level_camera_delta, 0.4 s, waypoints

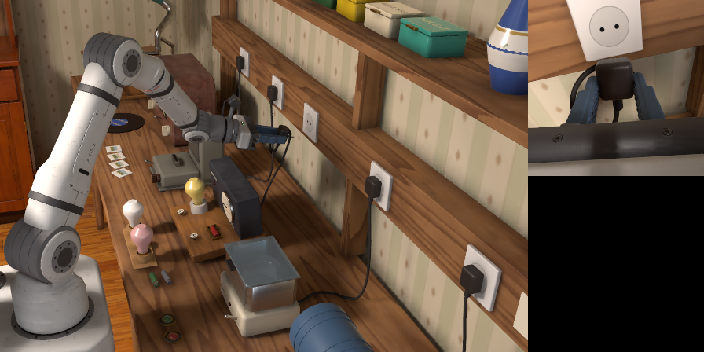R 58 662 1557, 96 19 23, 22 8 -97, 35. Camera 1730, 1 45 89, 100 -3 0

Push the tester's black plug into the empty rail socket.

R500476492500488478466
